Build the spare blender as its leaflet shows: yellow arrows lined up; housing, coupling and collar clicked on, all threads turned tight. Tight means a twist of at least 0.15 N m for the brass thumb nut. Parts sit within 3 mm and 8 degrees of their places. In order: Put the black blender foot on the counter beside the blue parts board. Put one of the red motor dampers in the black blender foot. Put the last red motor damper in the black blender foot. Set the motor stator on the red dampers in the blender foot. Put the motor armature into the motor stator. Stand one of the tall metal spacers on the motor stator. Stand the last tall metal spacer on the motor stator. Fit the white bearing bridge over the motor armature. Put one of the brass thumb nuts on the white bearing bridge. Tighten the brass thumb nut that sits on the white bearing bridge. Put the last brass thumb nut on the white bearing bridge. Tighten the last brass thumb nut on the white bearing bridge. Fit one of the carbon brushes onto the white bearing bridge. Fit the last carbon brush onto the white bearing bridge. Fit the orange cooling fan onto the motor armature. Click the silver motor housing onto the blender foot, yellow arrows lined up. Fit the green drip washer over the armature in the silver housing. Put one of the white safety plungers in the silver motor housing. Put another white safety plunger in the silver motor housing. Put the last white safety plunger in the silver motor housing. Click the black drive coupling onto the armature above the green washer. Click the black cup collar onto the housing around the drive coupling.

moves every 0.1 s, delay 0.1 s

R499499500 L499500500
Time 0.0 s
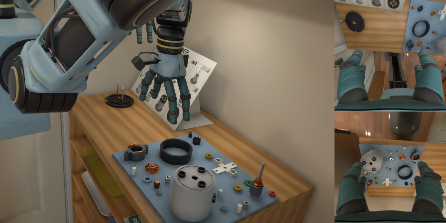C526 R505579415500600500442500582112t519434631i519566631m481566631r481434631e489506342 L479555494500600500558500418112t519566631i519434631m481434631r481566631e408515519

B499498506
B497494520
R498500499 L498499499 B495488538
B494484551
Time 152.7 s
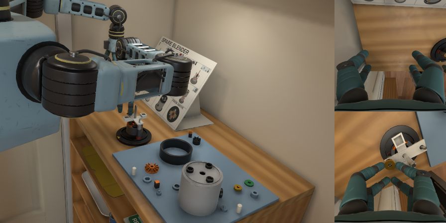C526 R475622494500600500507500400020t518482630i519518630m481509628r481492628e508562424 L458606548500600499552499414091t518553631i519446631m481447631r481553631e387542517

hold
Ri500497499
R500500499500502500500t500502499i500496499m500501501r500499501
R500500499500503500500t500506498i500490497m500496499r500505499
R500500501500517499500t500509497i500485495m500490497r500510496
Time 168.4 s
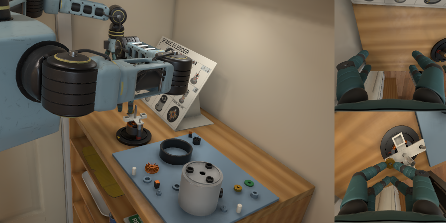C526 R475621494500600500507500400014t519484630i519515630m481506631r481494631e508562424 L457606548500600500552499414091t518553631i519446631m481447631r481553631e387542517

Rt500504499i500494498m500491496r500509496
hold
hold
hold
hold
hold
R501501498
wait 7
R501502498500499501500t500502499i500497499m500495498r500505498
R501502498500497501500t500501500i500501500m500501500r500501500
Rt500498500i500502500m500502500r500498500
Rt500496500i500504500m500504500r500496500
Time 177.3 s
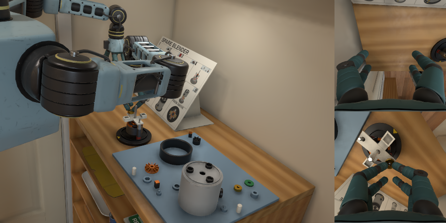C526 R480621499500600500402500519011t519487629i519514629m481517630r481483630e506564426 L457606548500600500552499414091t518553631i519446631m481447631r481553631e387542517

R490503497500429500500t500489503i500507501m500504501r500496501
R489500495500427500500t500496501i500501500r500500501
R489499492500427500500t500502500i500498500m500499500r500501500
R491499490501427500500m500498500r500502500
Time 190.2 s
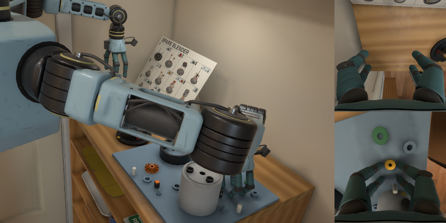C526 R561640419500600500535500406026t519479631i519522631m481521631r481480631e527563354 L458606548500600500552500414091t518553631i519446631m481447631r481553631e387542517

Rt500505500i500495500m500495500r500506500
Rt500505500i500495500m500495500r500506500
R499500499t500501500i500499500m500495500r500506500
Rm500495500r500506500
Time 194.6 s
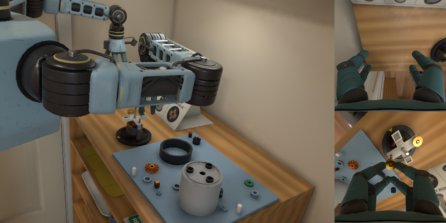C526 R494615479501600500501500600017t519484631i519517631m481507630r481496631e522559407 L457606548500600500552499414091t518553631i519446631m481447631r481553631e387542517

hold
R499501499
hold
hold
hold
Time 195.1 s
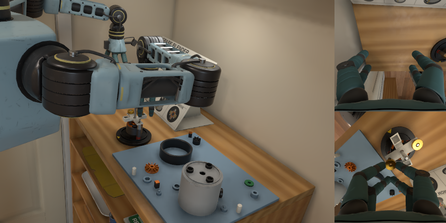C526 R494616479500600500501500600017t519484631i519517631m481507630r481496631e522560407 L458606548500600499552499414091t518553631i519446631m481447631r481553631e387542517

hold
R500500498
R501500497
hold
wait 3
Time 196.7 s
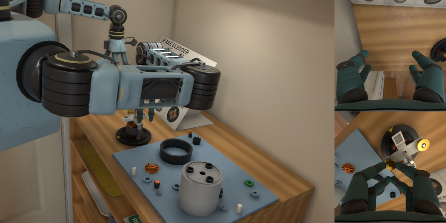C526 R494621478502600500501500600017t519485631i519517631m481507630r481496631e522561407 L458606548500600499552499414091t518553631i519446631m481447631r481553631e387542517

hold
hold
hold
R498500498500510500500
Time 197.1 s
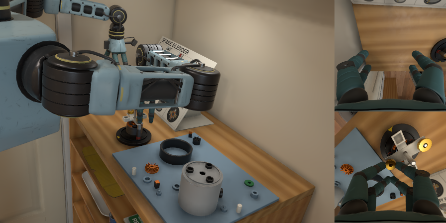C526 R494622478502600500501500600017t519485631i519517631m481507630r481496631e522562407 L458606548500600499552499414091t518553631i519446631m481447631r481553631e387542517

R498499496500521500500
R497499493500539501500
R495499491500554501500
R493499490501564501500
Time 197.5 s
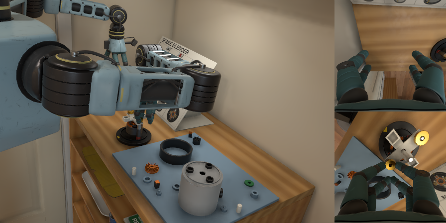C526 R493622477501600500536500593017t518485631i519517631m481507630r481496631e522563406 L458606548500600500552499414091t518553631i519446631m481447631r481553631e387542517

R492499491501568501500
R491499492501569500500
R489499494500570500500
R488499496500570500500
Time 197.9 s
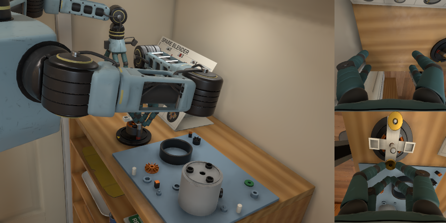C526 R491622474500600500590500543016t518485631i519517631m481507630r481496631e523564404 L458606548500600500552499414091t518553631i519446631m481447631r481553631e387542517

R488499499500570500500
R489499501500570500500
R489499502500567500500
R492499502500549500500
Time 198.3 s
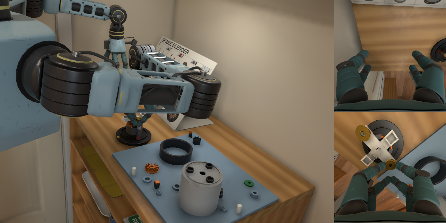C526 R487622474500600500594500467016t518484631i519517631m481507630r481496631e522566406 L457606548500600500552499414091t518553631i519446631m481447631r481553631e387542517

R496499501
hold
hold
hold
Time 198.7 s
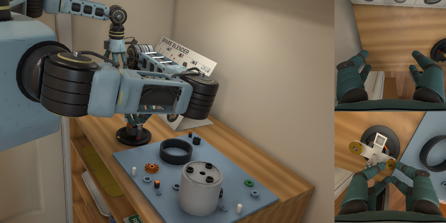C526 R486622475500600500584500446016t518484631i519517631m481507630r481496631e521567406 L458606548500600499552499414091t518553631i519446631m481447631r481553631e387542517

hold
R504499497501476500500t500505498i500491497m500493496r500508496
R508499496501452500500t500501500i500501500m500499500r500499500
R511499496500433500500t500498500i500502500m500502500r500498500
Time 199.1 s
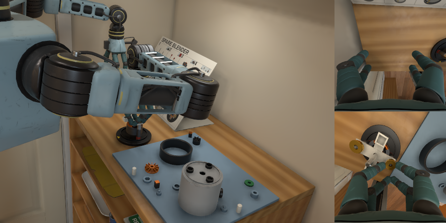C526 R487622474500600500593500464018t518483631i519518631m481508631r481495631e522566405 L457606548500600499552499414091t518553631i519446631m481447631r481553631e387542517

R512499498500425500500t500496500i500504500m500504500r500496500
R512499500500422500500t500496500i500504500m500505500r500496500
R511499502500422500500
R510499505500422500500t500501500i500499500m500508500r500489500
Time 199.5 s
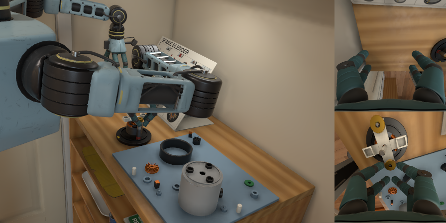C526 R491622474500600500589500546027t518479631i519522631m481512631r481491631e522564404 L458606548500600499551499414091t518553631i519446631m481447631r481553631e387542517

R508499507500422500500i500497500
R506499509500422500500
R504499510500425500500
R502499507500446500500
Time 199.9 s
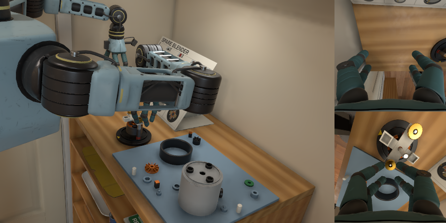C526 R493622477500600500532500595023t518481631i519520631m481518631r481482631e522563406 L458606548500600500552499414091t518553631i519446631m481447631r481553631e387542517

R501499504500469500500
hold
Rm500501500
hold
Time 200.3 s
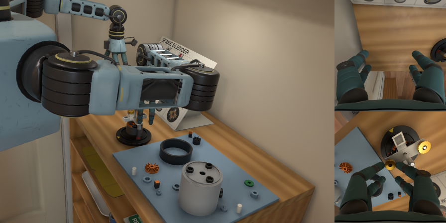C526 R494622479500600500495500600022t518481631i519519631m481518631r481481631e521562407 L458606548500600500552499414091t518553631i519446631m481447631r481553631e387542517

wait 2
R499500498500502500500t500502499i500497499m500498499r500503499
R499500497500508500500t500506498i500491497m500491497r500509497
R499500494501528500500t500502500i500498500m500498500r500502500
R498500491501549500500t500504499i500492498m500494499r500506498
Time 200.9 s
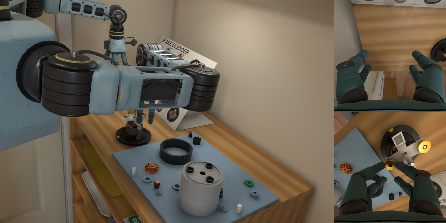C526 R494622478500600500505500600019t518483631i519518631m481514629r481486630e521563407 L458606548500600499552499414091t518553631i519446631m481447631r481553631e387542517

R496500489501566500500t500508497i500487495m500491497r500509496
R494500488500573500500t500510496i500484494m500488495r500512495
R491499490500576500500t500511496i500484494m500490496r500510496
R489499492500577500500t500510497i500484494
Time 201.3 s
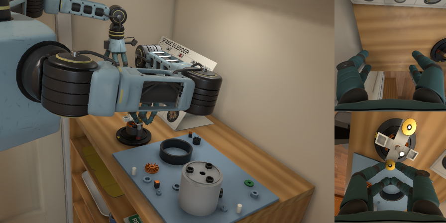C526 R492622476500600500565499576017t518484630i519517631m481507627r481494627e522564405 L458606548500600499552499414091t518553631i519446631m481447631r481553631e387542517

R488499494500577500500
R488499496500577500500
R487500499500577500500
R488500501500574500500e496504507
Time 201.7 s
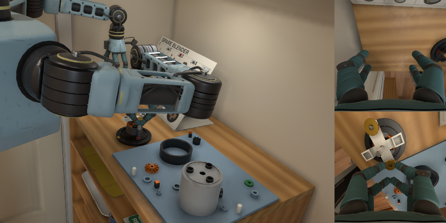C526 R489622474500600500600500500017t518484630i519517631m481507627r481494627e522565405 L458606548500600499552499414091t518553631i519446631m481447631r481553631e387542517

R491500501500554500500e497501506
hold
R498499499
hold
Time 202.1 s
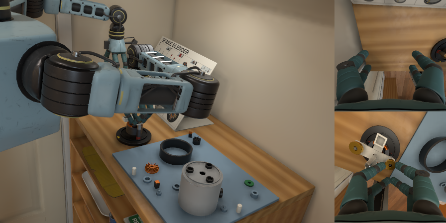C526 R486622475500600500584500446017t518484630i519517631m481507627r481494627e521566406 L458606548500600499552499414091t518553631i519446631m481447631r481553631e387542517

hold
hold
R503500496501476500500t500505498i500492497m500498499r500502499
R507500495501451500500t500501500i500501500m500499500r500499500
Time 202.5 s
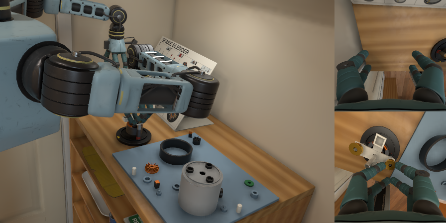C526 R486622475500600500584500446017t518484630i519517631m481507627r481494627e521566406 L458606548500600499552499414091t518553631i519446631m481447631r481553631e387542517

R510499495500432500500t500498500i500502500m500502500r500498500
R512499497500425500500
R512499500500423500500
R512499504500422500500
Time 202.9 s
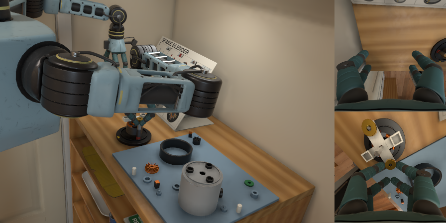C526 R490622474500600500597500526021t518482631i519519631m481509627r481492627e523564404 L458606548500600500552499414091t518553631i519446631m481447631r481553631e387542517

R510500506500422500500
R508500508500422500500
R506499509500422500500
R504499510500425500500
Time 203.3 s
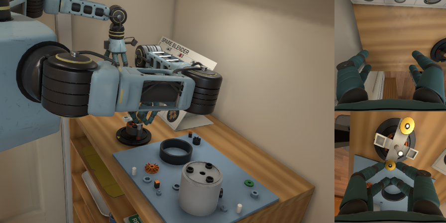C526 R493622477500600500542500591021t518481631i519519631m481509627r481492627e522563405 L458606548500600500552499414091t518553631i519446631m481447631r481553631e387542517

R502499507500446500500i500499500
R501500504500469500500
hold
hold
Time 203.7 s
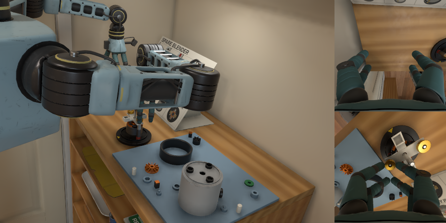C526 R494622479500600500497500600021t518481631i519519631m481509627r481492627e521562407 L458606548500600500552499414091t518553631i519446631m481447631r481553631e387542517

hold
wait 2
R499499498500502500500i500498499m500505503r500494503
R499499497500508500500t500505498i500491497m500500501r500500501
R499499494500528500500t500509497i500485495m500493498r500506499
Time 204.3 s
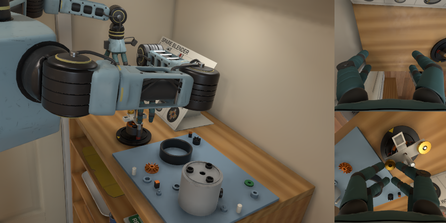C526 R494622479500600500498500600019t518482630i519518630m481511629r481490628e521562407 L458606548500600499552499414091t518553631i519446631m481447631r481553631e387542517

R498499491500549500500t500509497i500484494m500490496r500510496
R496499488500566500500m500491497r500509497
R493499488500573500500t500509497
R491499489500576500500
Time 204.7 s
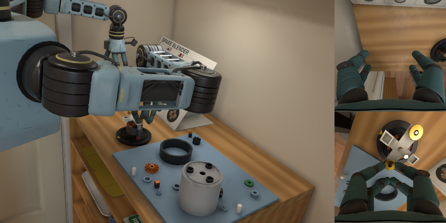C526 R493622476500600500548500588017t518483630i519516630m481506627r481494627e522563406 L458606548500600499552499414091t518553631i519446631m481447631r481553631e387542517

R489499492500577500500
R488499494500577500500
R487499496500577500500
R487499499500577500500
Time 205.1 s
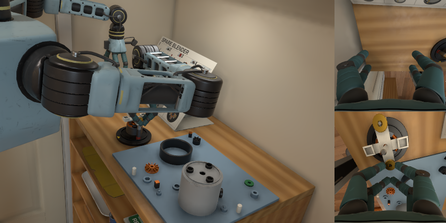C526 R489622474500600500599500510017t518483630i519516630m481506628r481494628e522565405 L458606548500600499552499414091t518553631i519446631m481447631r481553631e387542517

R488499501500573500500
R491499502500553500500
R495499501500530500500
hold
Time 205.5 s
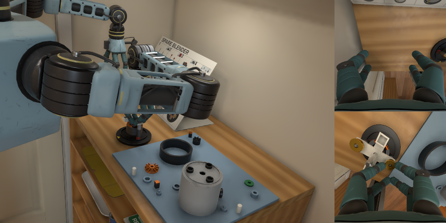C526 R487622475500600500587500450017t518483630i519516630m481506628r481494628e521566406 L458606548500600499552499414091t518553631i519446631m481447631r481553631e387542517

hold
hold
hold
R503499497500476500500t500504499i500492498m500497499r500503499
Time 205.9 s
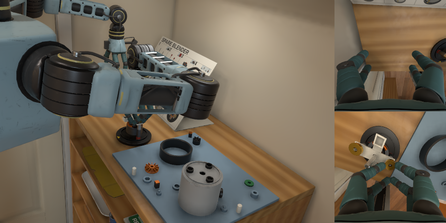C526 R486622475500600500584500445017t518483630i519516630m481506628r481494628e521567406 L458606548500600499551499414091t518553631i519446631m481447631r481553631e387542517

R507499495500451500500t500499500i500499500m500499500r500499500
R510499495501432500500t500498500i500502500m500502500r500498500
R511500497501425500500
R512500500500423500500
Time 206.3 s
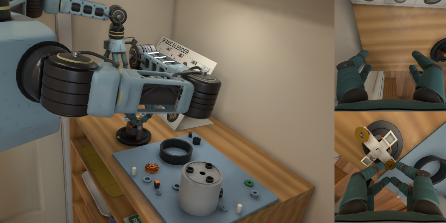C526 R489622474500600500600500504021t518481630i519519631m481508628r481492628e522565404 L458606548500600500552499414091t518553631i519446631m481447631r481553631e387542517

R512500503500422500500
R510499506500422500500t500503500
R508499508500422500500i500498500
R506499509500422500500
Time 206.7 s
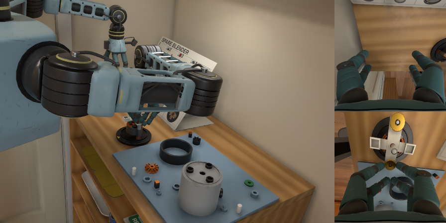C526 R492622475500600500569500572021t518482630i519519631m481508628r481492628e523564405 L458606548500600499552499414091t518553631i519446631m481447631r481553631e387542517

R504499510500425500500
R502499507500446500500t500503499
R501499504501469500500i500498499
Ri500497499
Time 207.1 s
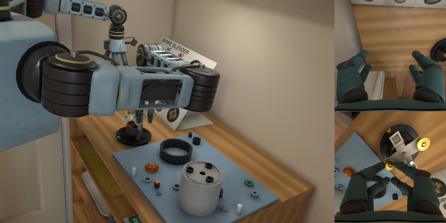C526 R493622479500600500499500600020t518483630i519519631m481508628r481492628e521562407 L458606548500600500552499414091t518553631i519446631m481447631r481553631e387542517

hold
hold
Rt500503499i500497499
Rt499504499i500496499
R500500499500501500500t500502499i500495498m500501501r500499501
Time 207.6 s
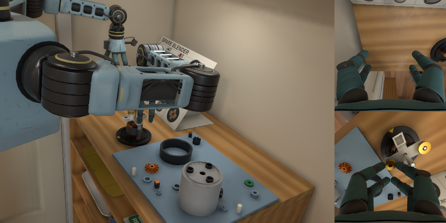C526 R494622479500600501495499600019t518483630i519518631m481508628r481492628e521562407 L458606548500600500552499414091t518553631i519446631m481447631r481553631e387542517

R500500498500503500500t500506498i500489496m500495499r500505499
R500500496500517500500t500509497i500484494m500490496r500510496
R499499492500539500500i500485495
R497499490500559500500t500510497
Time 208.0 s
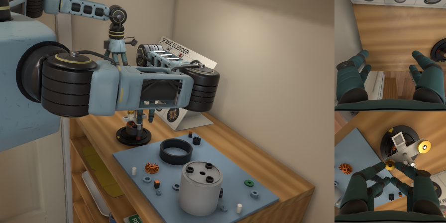C526 R494622478500600500505500600017t518483630i519517630m481506628r481494628e522563406 L458606548500600499552499414091t518553631i519446631m481447631r481553631e387542517

R495499488500570500500
R492499489500575500500
R491500491500576500500
R489500493500577500500
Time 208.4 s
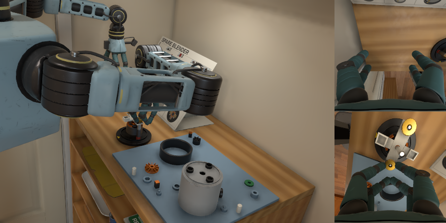C526 R492622475500600500565500576017t518484630i519517630m481506628r481494628e522564405 L458606548500600499552499414091t518553631i519446631m481447631r481553631e387542517

R488500495500577500500
R488500498500577500500
R488500500500577500500e496503507
R490500501500565500500
